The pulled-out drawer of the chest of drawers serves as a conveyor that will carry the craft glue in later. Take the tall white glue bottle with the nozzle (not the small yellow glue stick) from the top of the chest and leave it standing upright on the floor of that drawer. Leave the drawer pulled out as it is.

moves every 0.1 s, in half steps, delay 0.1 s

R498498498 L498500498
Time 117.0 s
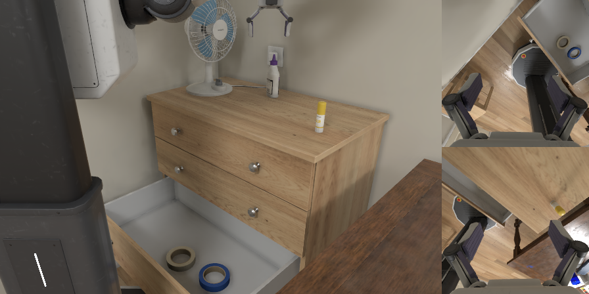C525 R536535517500600500600500497096e554454444 L354558528500600500600500497096e352432495

R502502506502500500500
R507506522506498500500
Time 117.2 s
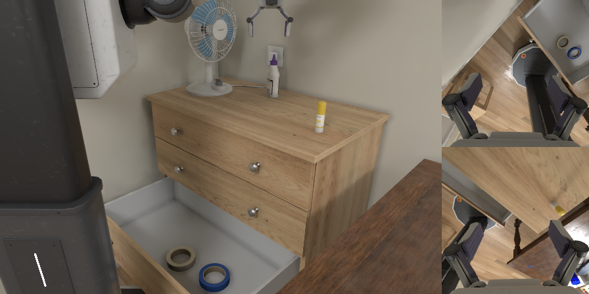C525 R536535517500600500600500497096e554454444 L354558528500600500600500497096e352432495

R514516545512498501500
R520524567516496499500
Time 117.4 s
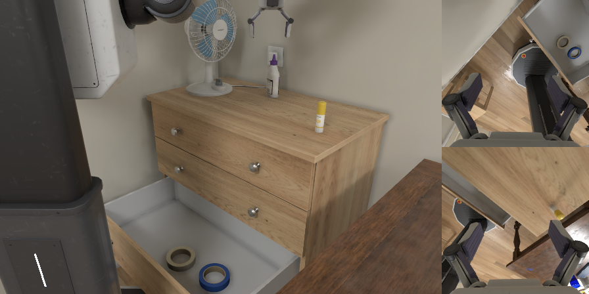C525 R537536520499600503600501498096e554454446 L354558528500600500600500497096e352432495

R527530586520496499500
R529530594522496499500
